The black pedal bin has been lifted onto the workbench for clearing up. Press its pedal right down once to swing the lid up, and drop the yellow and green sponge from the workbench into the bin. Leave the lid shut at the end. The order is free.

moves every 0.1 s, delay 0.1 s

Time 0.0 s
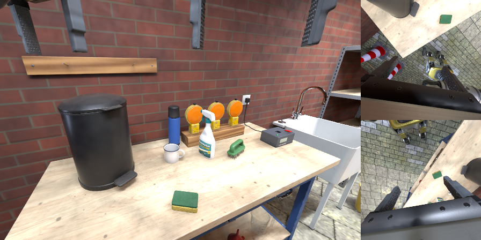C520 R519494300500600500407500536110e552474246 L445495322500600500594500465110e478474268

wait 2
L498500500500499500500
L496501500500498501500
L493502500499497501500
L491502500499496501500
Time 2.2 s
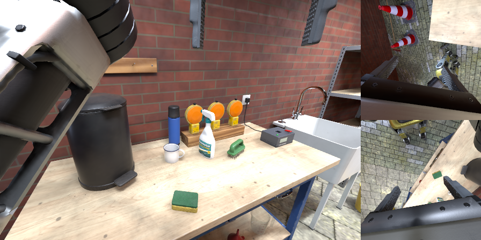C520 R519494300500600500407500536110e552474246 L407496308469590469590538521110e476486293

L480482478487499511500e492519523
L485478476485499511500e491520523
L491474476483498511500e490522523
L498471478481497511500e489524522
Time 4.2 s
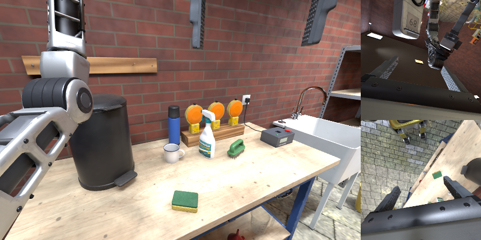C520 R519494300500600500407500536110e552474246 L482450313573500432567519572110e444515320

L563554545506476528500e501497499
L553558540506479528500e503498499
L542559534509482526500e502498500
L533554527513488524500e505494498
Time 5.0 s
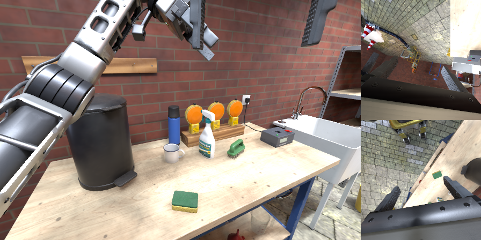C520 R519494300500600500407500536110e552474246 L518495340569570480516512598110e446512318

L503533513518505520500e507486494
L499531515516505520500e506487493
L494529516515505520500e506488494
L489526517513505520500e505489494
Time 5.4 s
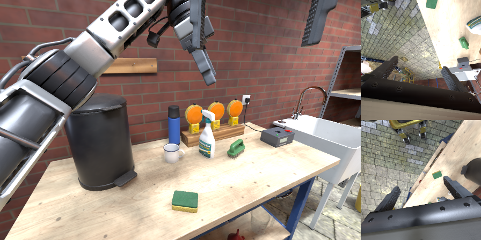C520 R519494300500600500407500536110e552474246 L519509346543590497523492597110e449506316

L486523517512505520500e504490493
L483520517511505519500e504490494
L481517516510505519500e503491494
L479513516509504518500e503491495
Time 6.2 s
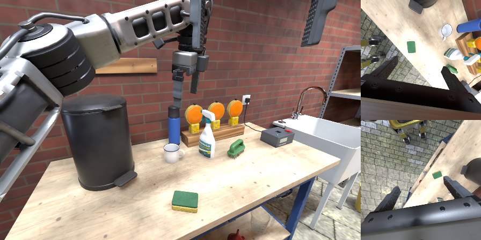C520 R519494300500600500407500536110e552474246 L502523360491597522543484589110e452498311

L476502511504502515500e503493496
L478500510503501514500e502494496
L479499509502501513500e502495496
L480498508502501511500e502495496
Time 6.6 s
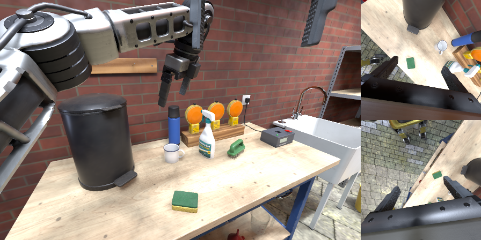C520 R519494300500600500407500536110e552474246 L492524365471592527549490587110e453495309

L481497507502501510500e501495496
L482496506501501509500e501496497
L485496505501500508500e501496497
L487497504501500507500e501497498
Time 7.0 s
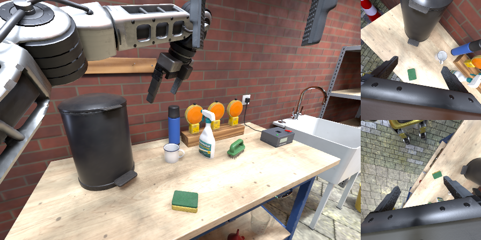C520 R519494300500600500407500536110e552474246 L484522368458586530551495586110e453493307

L489497503500500506500e501497498
L490497502500500505500
L493498501500500504500
L496499501
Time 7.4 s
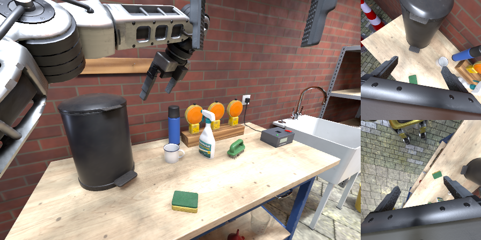C520 R519494300500600500407500536110e552474246 L480521369451582530551499586110e454492306

L498499501500500501500
hold
hold
hold
R500502500 L500502500
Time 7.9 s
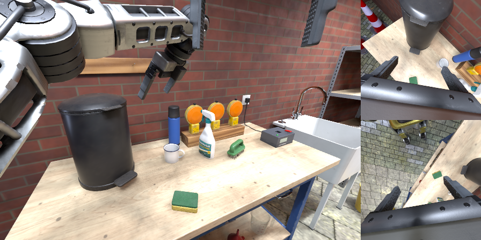C520 R519494300500600500407500536110e552474246 L479521369449581530551500586110e454492306

R500507500e500508500 L500507500e501507499
R500513500e499515500 L500514500e501514499
R500519500e499520500 L500519500e501519499
R500523500e502520499 L500523500e499521500
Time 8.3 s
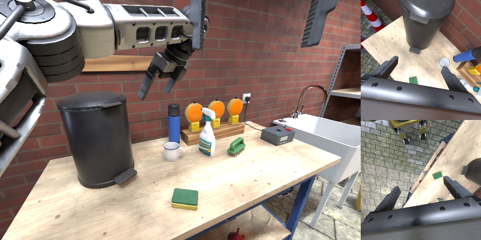C520 R519494300500600500407500536110e552473246 L479521369450581530551500586110e454491306

R500526500e504520499 L500526500e498522501
R500524500e502520499 L500524500e499521501
R500521500e500521500 L500521500e500521500
R500522500e500521500 L500521500e500521500
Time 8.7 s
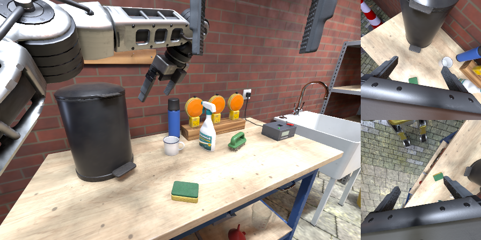C520 R519496300500600500407500536110e553473245 L479523369449581530551500586110e453491306

R500521500e500521500 L500520500e500521500
R500520500e500521500 L500520500e500521500
R500520500e500521500 L500521500e500521500
R500521500e500521500 L500521500e500521500
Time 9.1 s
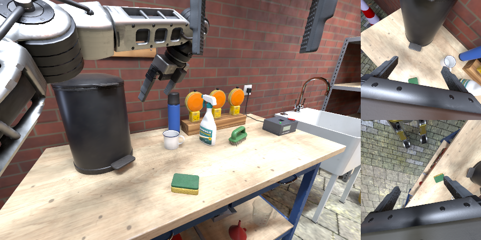C520 R519496300500600500407500536110e553473245 L479523369450581530551500586110e453491306

R500521500e500521500 L500520500e500521500
R500520500e499521500 L500520500e500521500
R500520500e499521500 L500520500e500521500
R500521500e500521500 L500521500e500521500
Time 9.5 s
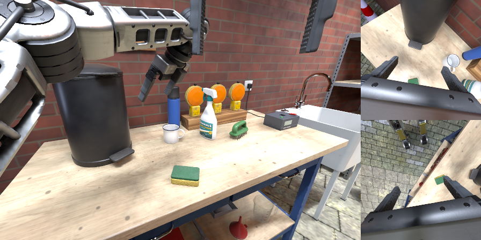C520 R519496300500600500407500536110e553473245 L479523369450581530551500586110e453491306

R500521500e500521500 L500521500e500520500
R500520500e500521500 L500520500e500520500
R500517500e498521501 L500517500e501519499
R500512500e495520502 L500512500e503517498
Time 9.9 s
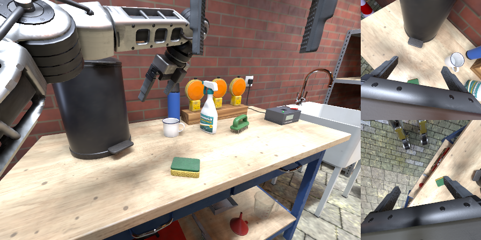C520 R519496300500600500407500536110e553473245 L479522369450581530551500586110e453491306

R500506500e496511501 L500505500e502509499
Re499503500
hold
hold
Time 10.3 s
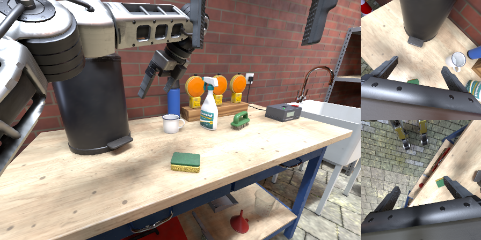C520 R519494300500600500407500536110e552474246 L479520369450581530551500586110e454492306

R506508505503506502460 L491512503
R513517509506514505460 L480522506500501500500
R520525513508520508460 L471531509500502500500
R524531516510523509460e546500485 L466537510500503499500
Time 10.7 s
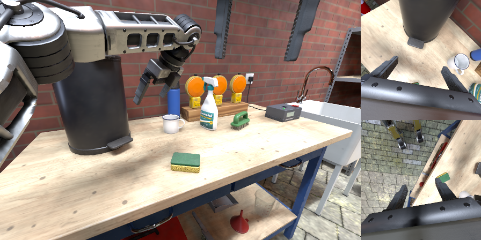C520 R523499302495600506412493548067e557473243 L473527371450581531552500585110e449493307

R526532517511525510460e549506488 L464540511500503499500
R526532518511525510470e547510490 L464540511500503500500
R526532518511525510500e540511489 L464540511499503500500
R527532517510526509500e536512489 L464539511499503499500e466524504
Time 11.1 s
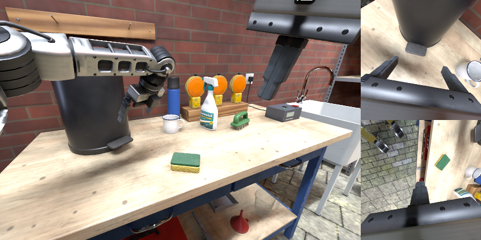C520 R534513310487596526438472573000e577475237 L458544376452581533556500583110e433498309

R527531517510526509500e532514490 L468534509e470524503
R527531518511525510500e530515492 L474528508500502500500e477521502
R529531517511525510500e528516493 L482520505e483518502
R528530517511525509500e523515495 L488514503500501500500
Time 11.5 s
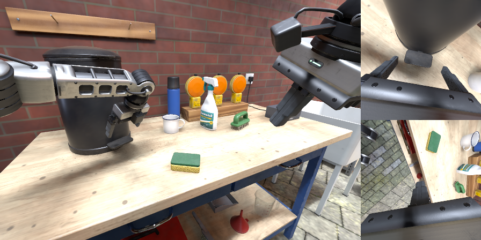C520 R546527318487588545474453584000e592481233 L445558380453582534559500581110e420507310

R524526514509522508500e518514498 L494507502
R520521511507518507500e513511499 L498502501
R516516509505514505500e508507500
R510511506504509503500e505505500
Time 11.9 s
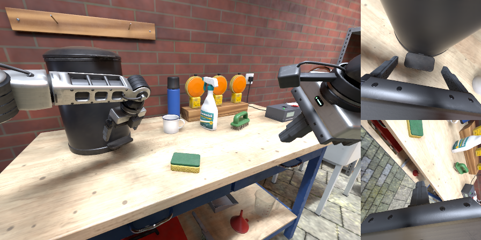C520 R556537323493581559505442581000e600487232 L443560380454582534559500581110e417511311

R505505503502505502500
hold
hold
hold
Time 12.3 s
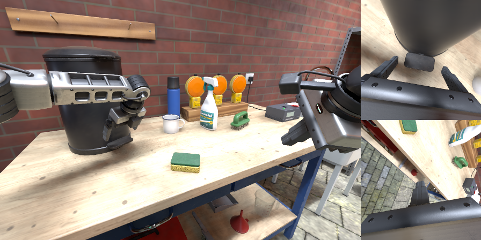C520 R558539324495579561512440579000e601488232 L443560380454582534559500581110e417511310

L497510502
L495521504
L493526505e495515504
L494524504e494517504
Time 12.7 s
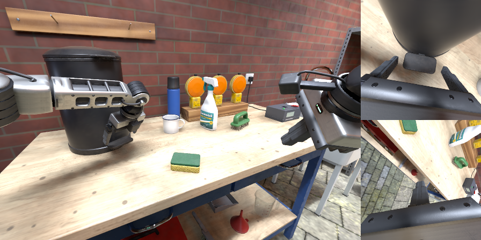C520 R558539324495579561512440579000e601488232 L441566381454582534559500581110e417512311

R500501500 L495520503
L496514503
L498507502
hold
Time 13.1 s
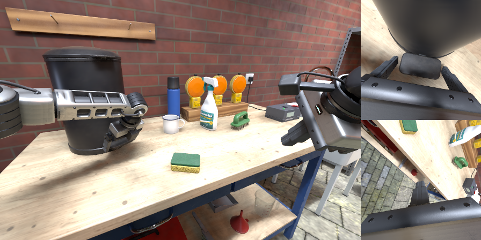C520 R558540324495579561512440579000e601488232 L439574383454582534559500581110e415518312

hold
hold
L500500500500500500466
hold
hold
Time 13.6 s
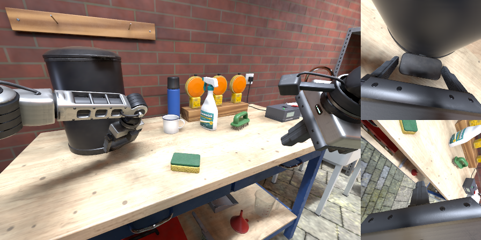C520 R558540324495579561512440579000e601488232 L439574383454582534559500581094e415518313

hold
L502500497
L506500494
L512500488
L518500484
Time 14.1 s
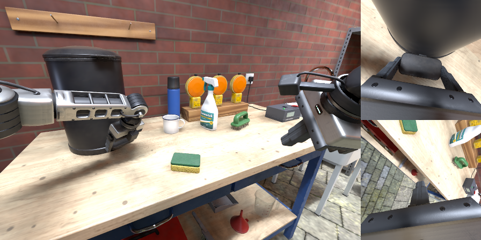C520 R558540324495579561512440579000e602488232 L440574382454582534560500580095e415518312

L522500482
L523500480
L524499480
L523499480
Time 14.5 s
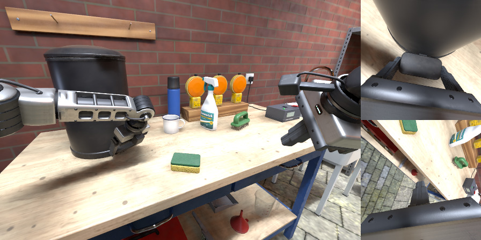C520 R558540324495579561512440579000e601488232 L447574375453581535559500581095e416517312

L521499482
L519498484
L514498488
hold
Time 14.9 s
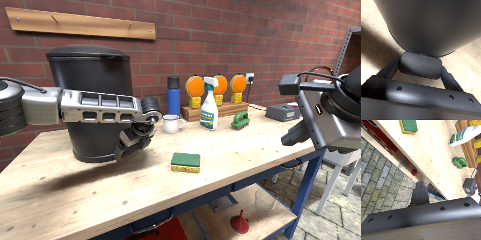C520 R558540324495579561512440579000e602488232 L453574370453582534559500581095e418516313

hold
hold
hold
L503498498499500500510
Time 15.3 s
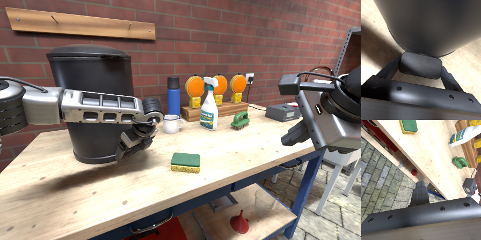C520 R558539324495579561512440579000e601488232 L454574369453582534559500581095e419516313

hold
hold
hold
L502492499
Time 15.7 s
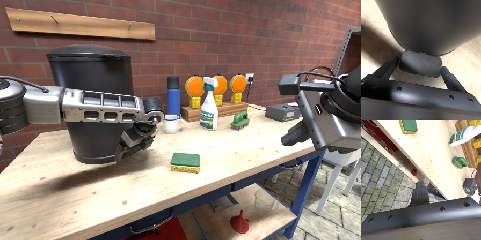C520 R558540324495579561512440579000e601488232 L455574368454582534559500581105e419516314

L505479497
L515470494500498498500
L529469490498494495500
L543476489496489491500
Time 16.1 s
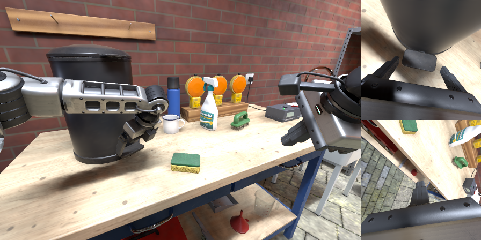C520 R558539324495579561512440579000e601488232 L459565366455583532557499582105e421513313

L553488488495485488500e540492508
L557499489494482487500e543498509
L559504489494482486500e542504509
L554506490495484487500e537506507
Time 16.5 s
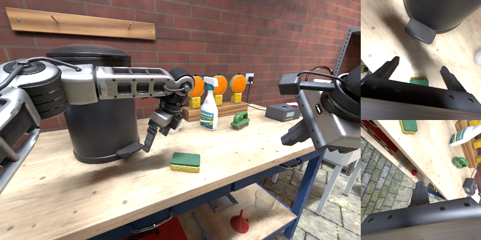C520 R558539324495579561512440579000e601488232 L482560361464592516536498593105e436510316

L546505492496486489500
L536504494497489491500
L525503496498492493500
L515502498499496496500
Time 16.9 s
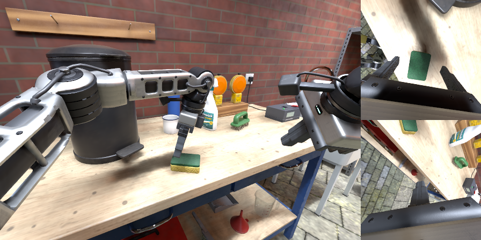C520 R558540324495579561512440579000e601488232 L501562358477597505517500598105e450512318

hold
L501500500
L499500500500500500500
hold
L500507500500500500488
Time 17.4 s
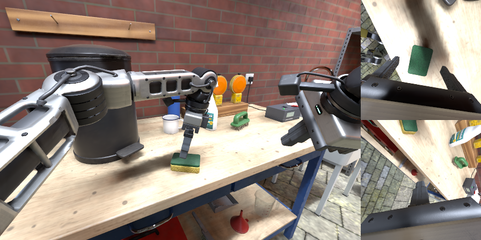C520 R558540324495579561512440579000e601488232 L503563358479598503515500599105e453513319

L500519500
L499528500
L499530500
L500526500
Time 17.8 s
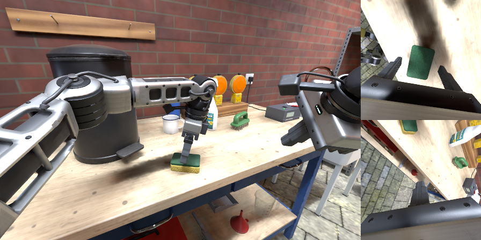C520 R558540324495579561512440579000e601488232 L503570358479598503515500599093e452516320

L500521500
L500513500
L500505500
hold
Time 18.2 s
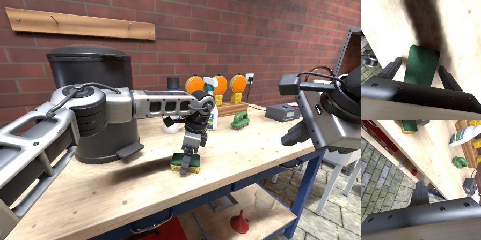C520 R558540324495579561512440579000e601488232 L503579358479598503515500599093e451520321

hold
L500500500500501500461
hold
hold
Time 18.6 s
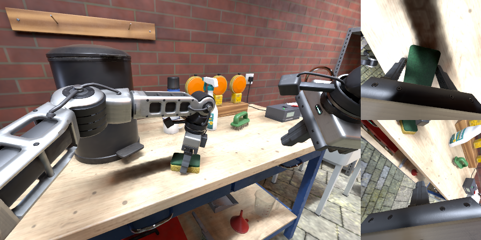C520 R558540324495579561512440579000e601488232 L503579358479598503516500599060e451520321

L500500500500500500497
hold
hold
L499492500
L497478500
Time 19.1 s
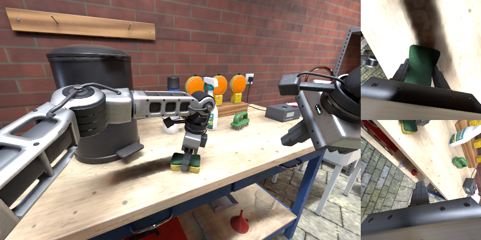C520 R558540324495579561512440579000e601488232 L503579358479598503516500599053e451520321

L494462500501500501500
L490450501503502503500
L486443502506505507500e498469487
L482441503510507510500e500461482
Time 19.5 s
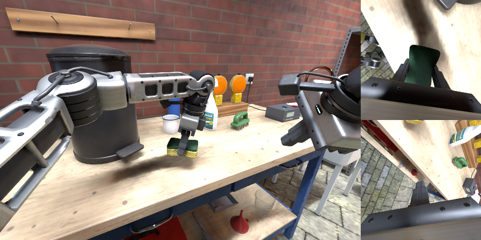C520 R558540324495579561512440579000e601488232 L500561358476597507518497598053e450514319

L479442503512508512500e499459478
L477442503513508514500e499460475
R493501504501501503500 L477442504513509514500e498466476
R480505510501504510500 L478441504513509514500
